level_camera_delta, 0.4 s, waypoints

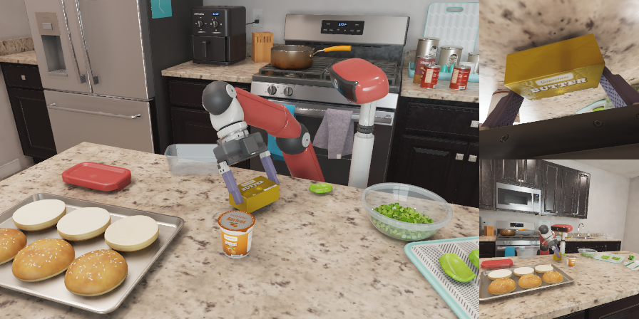R 37 409 743, 38 82 -43, 76 -1 65, 100. Camera 1369, 0 41 91, 100 0 0

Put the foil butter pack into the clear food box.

R476442555496523505480
